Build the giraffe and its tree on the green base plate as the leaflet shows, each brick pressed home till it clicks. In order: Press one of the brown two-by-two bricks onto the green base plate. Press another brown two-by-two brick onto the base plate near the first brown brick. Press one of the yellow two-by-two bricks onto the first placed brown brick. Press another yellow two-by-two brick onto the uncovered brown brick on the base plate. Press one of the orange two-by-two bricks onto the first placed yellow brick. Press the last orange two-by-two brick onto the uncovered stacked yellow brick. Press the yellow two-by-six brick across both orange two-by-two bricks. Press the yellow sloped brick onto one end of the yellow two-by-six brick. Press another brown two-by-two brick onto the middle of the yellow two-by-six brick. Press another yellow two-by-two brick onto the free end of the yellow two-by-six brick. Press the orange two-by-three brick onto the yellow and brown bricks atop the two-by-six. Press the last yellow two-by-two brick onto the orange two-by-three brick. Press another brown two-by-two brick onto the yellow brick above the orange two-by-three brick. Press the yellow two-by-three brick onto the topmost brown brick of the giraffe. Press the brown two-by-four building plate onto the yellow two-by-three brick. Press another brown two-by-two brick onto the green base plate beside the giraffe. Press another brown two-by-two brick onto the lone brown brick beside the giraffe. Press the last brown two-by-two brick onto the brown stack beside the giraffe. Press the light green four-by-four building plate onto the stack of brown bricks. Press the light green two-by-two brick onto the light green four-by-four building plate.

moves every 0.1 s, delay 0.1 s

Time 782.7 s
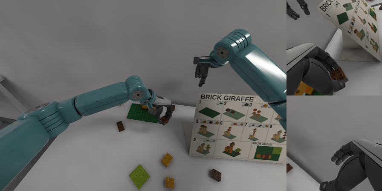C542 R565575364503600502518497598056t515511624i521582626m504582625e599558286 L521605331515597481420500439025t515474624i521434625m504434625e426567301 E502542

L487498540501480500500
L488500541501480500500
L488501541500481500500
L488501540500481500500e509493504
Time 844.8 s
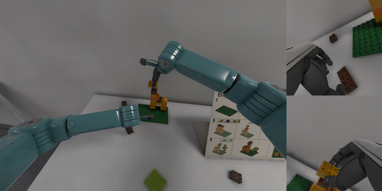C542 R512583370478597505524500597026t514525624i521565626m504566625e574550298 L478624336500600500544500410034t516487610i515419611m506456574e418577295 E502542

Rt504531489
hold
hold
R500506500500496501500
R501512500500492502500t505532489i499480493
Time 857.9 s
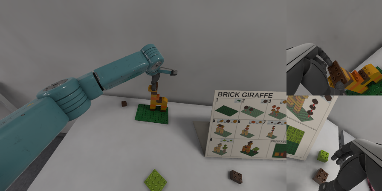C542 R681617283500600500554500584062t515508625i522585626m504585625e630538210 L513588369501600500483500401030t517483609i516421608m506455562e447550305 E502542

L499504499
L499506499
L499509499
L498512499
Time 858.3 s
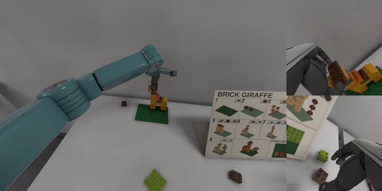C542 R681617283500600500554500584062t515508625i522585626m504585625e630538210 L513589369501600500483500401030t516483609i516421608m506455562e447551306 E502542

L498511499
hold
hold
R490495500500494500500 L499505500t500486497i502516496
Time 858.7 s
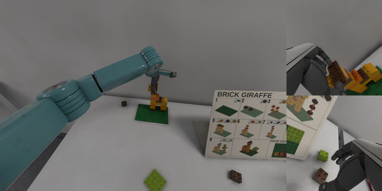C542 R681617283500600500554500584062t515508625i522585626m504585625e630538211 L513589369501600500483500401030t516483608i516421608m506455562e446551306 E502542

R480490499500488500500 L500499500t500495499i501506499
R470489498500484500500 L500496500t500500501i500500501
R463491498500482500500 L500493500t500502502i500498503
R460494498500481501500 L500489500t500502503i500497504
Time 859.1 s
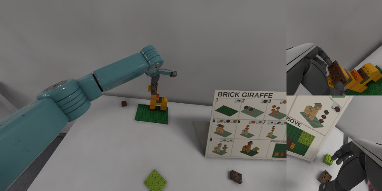C542 R674614282500600500541500591062t515508625i522585626m504585625e629537205 L513589368500600499483499401030t516483609i516421609m506455562e447551305 E502542

R460496498500480501500e495504484 L500487500t500505506i500495506m500501502
R460498498500480500500 L501484500t499507509i500497508m500501506
R459498498500481500500 L499481500t499506508i500498507m500500507
R459498498500481501500 L489479499t499504504i499497505m500500506
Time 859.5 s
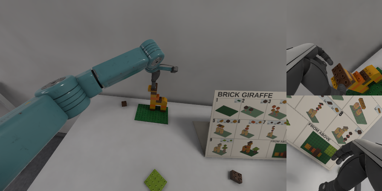C542 R659612282500600500517500599062t515508625i522585626m504585625e627537198 L513585368500600499483499401035t516487614i515416614m506456564e447548306 E502542

R460499499500480501500 L476480498i500498502m500500506
R459500499500480501500 L466479497t500501500
R459500498500480500500 L460478497t500502500m500500503e463492501
R460500498500481500500 L457479496e461492499
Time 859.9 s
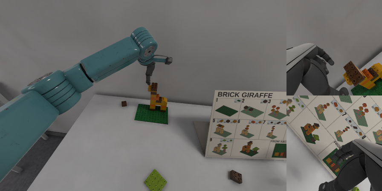C542 R642611281500600500488500599062t515508625i522585626m504585625e625537194 L506576368500600500483500401042t515492619i515413621m506456572e439545307 E502542

R460500498500481501500 L455482496e461494497
R460501498499480501500 L453487496
R460502498499480500500 L454490496
R460502498500481500500 L461494497
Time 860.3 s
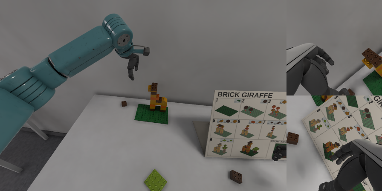C542 R625611280500600500461500592062t515508625i522585626m504585625e625538194 L488568366501600500483500401044t515494620i515413621m506456574e422543306 E502542

R460502498500481501500 L471498498
R460503498500481501500e504505511 L484500499
R460504498500480500500
R461506498500480500500 L500500500
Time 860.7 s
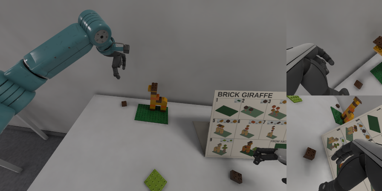C542 R606612280500600500434500575062t515508625i522585626m504585625e627539197 L473565365501600500483500401044t515494620i515413621m506456574e412544303 E502542

R462507498500481500500
R469509499500485500500
R479510499500488501500
R489507499
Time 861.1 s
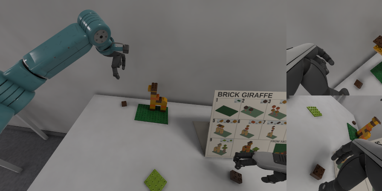C542 R591615279501600500416501555062t515508625i522585626m504585625e629539205 L473565365500600499483499401044t515494620i515413621m506456574e412544303 E502542

R497502500500498500500
hold
R500500500
hold
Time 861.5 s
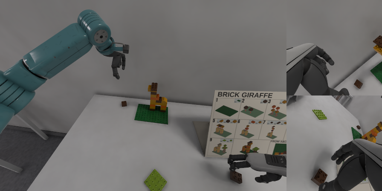C542 R588617279500600500413500550062t515508625i522585626m504585625e630540208 L473565365500600499483499401044t515494620i515413621m506456574e412544303 E502542

R500510500t500506500i499497500m500494500
R501526501t500511500i499491500m500489500
R502533500t500512500i500491500m500488500
R501527500t500511500i500490500m500487500
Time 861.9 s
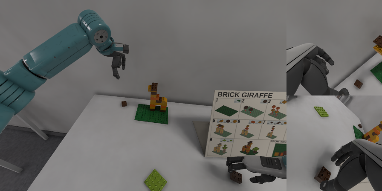C542 R588624279500600500413500550049t515515625i521580626m504578626e631540211 L473565365500600499483499401044t515494620i515413621m506456574e412544303 E502542

R500516500t500510500i500488500m500487500
Rt500510500i500485500m500489500
Ri500492499m500497499
Rt500502499m501497499
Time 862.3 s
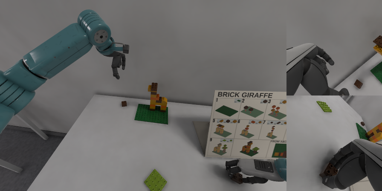C542 R588630279500600500413500550028t515524625i521567627m504566626e631541215 L473565365500600499483499401044t515494620i515413621m506456574e412544303 E502542

Rt501515496i499491497m501494498
Rt502526491i499483494m501490496
Rt503535487i499478492m500487495
Rt503534487i499478492
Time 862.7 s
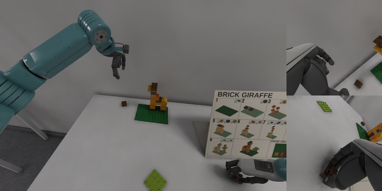C542 R588630279500600500413500550026t516525625i521566626m504566626e631541215 L473565365500600499483499401044t515494620i515413621m506456574e412544303 E502542

Rt503534487i499477492m500486495
hold
hold
Rt502533488i499478492m501487495
Rt502531488i499479492m501488495
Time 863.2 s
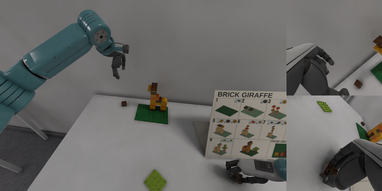C542 R588630279500600500413500550025t516525625i521566626m503565626e631541215 L473565365500600499483499401044t515494620i515413621m506456574e412544303 E502542

Rt502530489i500480493
Rt502529490
Ri500481493m501489495
Lt500502502i500497502m500500505
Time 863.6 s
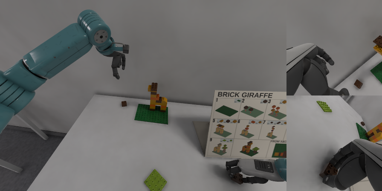C542 R588630279500600500413500550026t516525625i521565626m504565626e631541215 L473565365500600499483499401044t515494620i515413621m506456574e412544303 E502542

Lt501508504i502491504m499495523
Lt500513504i504488504m498472544
Lt501514502i505486501m498449543
Lt502509500m498449526
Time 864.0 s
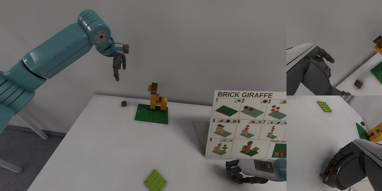C542 R588630279500600500413500550026t516525625i521565626m504565626e631541215 L473565365500600499483499401067t516504624i518401625m504443610e412544303 E502542

Lt500506499m501467509
Lt499503499i501498500m500482501
hold
Lm500495499
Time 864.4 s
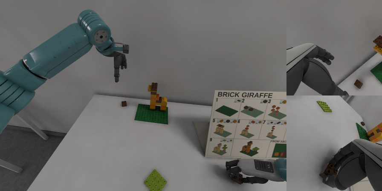C542 R588630279500600500413500550026t516525625i521565626m504565626e631541215 L473565365500600499483499401096t516512623i521394624m504397626e412544303 E502542

hold
Lt499492501i500503501m500502499
R500495500 Lt500486502i500508502m500508500
R500490500 Lt500484501i500511501m500512500
R500483500 Lt500487500i500513500m500512500
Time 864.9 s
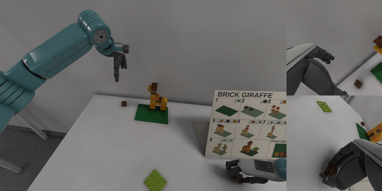C542 R588629279500600500413500550026t516525625i521565626m504565626e631541215 L473565365500600499483499401093t515505624i521397625m504397625e412544303 E502542

R498480501 Lt500496500i500510500m500512500
R488484504 Lt500496500i500504500m500505500
R476491507 Li500504500m500505500
R466494512 Li500503500m500503500
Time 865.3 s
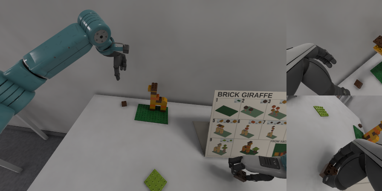C542 R586622280501600500413500550026t516525625i521565626m504565626e631540212 L473565365500600499483499401068t515494624i521411626m504411625e412544303 E502542

R462495516 Li500504500m500503500
R460495519 Lt500496500i500501500m500501500
R460495520 Lt500499500i500501500m500501500
R461496521
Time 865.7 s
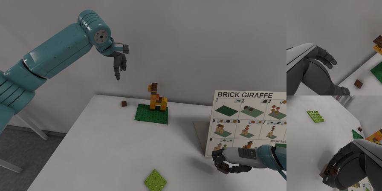C542 R571620286501600500413501550026t516525625i521565626m504565626e632542224 L473565365500600499483499401062t516491624i521414626m504414625e412544303 E502542

R461497522e493505548
R462497523
R463497525500502500500
R464499525500509500500
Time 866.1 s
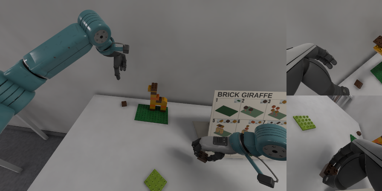C542 R555618296501600500413501550026t516525625i521565626m504565626e629545244 L473566365500600499483500401061t516491624i521415626m504415625e412544303 E502542

R464499526500516500500
R464499526500519501500
R465499527501520501500
R465499528501520500500
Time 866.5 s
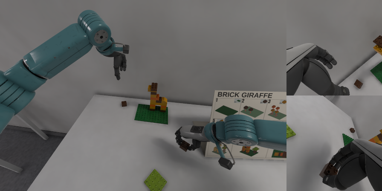C542 R540618307501600499424501565026t516525625i521565626m504565626e621549263 L473566365500600499483499401061t516491624i521415626m504415625e412544303 E502542

R466500528500520500500
R466500529500520501500e464513535
R467501529501519500500e461511533
R467500530501519500500e458511530
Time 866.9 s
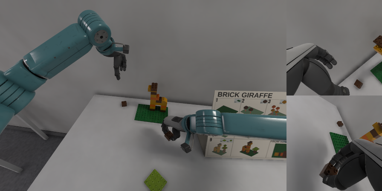C542 R527618317501600499442501582026t516525625i521565626m504565626e608556278 L473566365500600499483499401061t516491624i521415626m504415625e412544303 E502542

R468501530500519500500e456511526
R469502531500519500500e455509523
R469503532501519500500e453508520
R470503532501519500500e452507517
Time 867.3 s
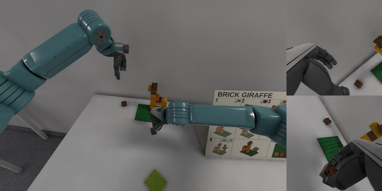C542 R513618330501600499467501594026t516525625i521565626m504565626e590560290 L473565365500600499483499401061t516491624i521415626m504415625e412544303 E502542

R471503533501519500500e451506513
R473504535500519500500e450504510
R476505535500519500500e449502507
R481504531501516500500
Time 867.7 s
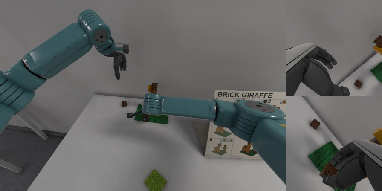C542 R499620346500600499498501600026t516525625i521565626m504565626e569563296 L473565365500600499483499401061t516491624i521415626m504415625e412544303 E502542

R487503524501511500500
R494502513501506500500
hold
hold
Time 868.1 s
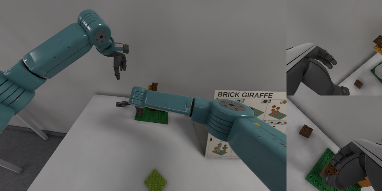C542 R494621356500600499515501599026t516525625i521565626m504565626e554563297 L473565365500600499483499401061t516491624i521415626m504415625e412544303 E502542

hold
hold
R501507501500497499500
R501512501500495499500
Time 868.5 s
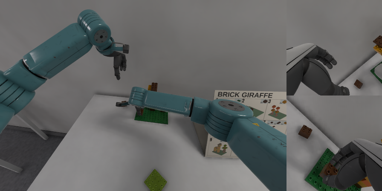C542 R494621356500600499516501599026t516525625i521565626m504565626e554563297 L473565365500600499483499401061t516491624i521415626m504415625e412544303 E502542

R501513501
R500510501
R500508500
R500507500
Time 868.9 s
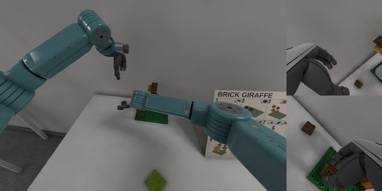C542 R494626357501600499512501599026t516525625i521565626m504565626e554565297 L473565365500600499483499401061t516491624i521415626m504415625e412544303 E502542

R501507500
R501507499
R502510499t502531489m500489496
R502512498
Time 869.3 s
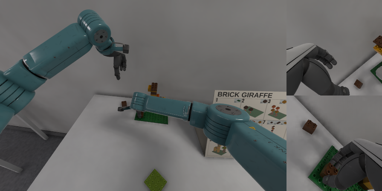C542 R494628357501600500512500599025t516525625i521565626m504565625e554566296 L473565365500600499483500401061t516491624i521415626m504415625e412544303 E502542

R502510498
Rt503533488i499479493m500488496
hold
Rt503533487i499477491m501487495
hold
R502507499t501517496i500488497m501493498 L492502499500499500500
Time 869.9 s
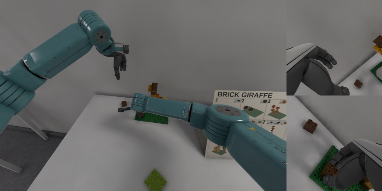C542 R494629357501600500512500599025t516525624i521566626m503565625e554567296 L473565365500600499483500401061t516491624i521415626m504415625e412544303 E502542

R500502500t500500501i501500500m499500500 L477506495500497500500
R500499500t500499500i500501500m499501500 L462510492500496500500
R500499500t500499500i500502500m499502500 L453514491500495500500
R500498500t500499499i500502500m500502500 L449519491500494500500e461509476
